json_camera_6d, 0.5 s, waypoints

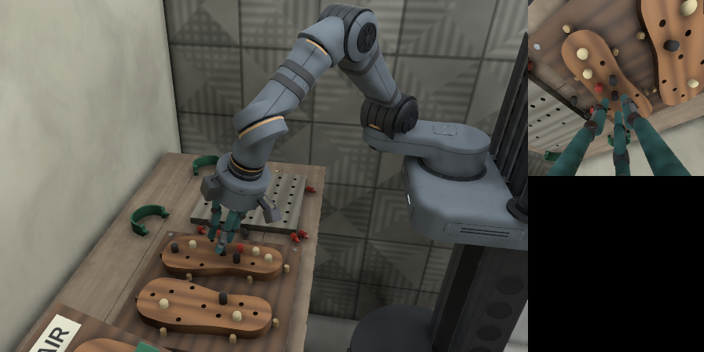R -90 131 889, -28 72 63, -2 65 -76, 28. Camera 648, 0 -84 -54
{"arm": {"position": [-0.090, 0.131, 0.889], "rotation": [0.959, 0.226, 0.170, -0.020, 0.653, -0.757], "gripper": 0.028}}

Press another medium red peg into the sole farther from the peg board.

{"arm": {"position": [0.008, 0.043, 0.991], "rotation": [0.881, -0.197, 0.430, 0.464, 0.531, -0.709], "gripper": 0.021}}
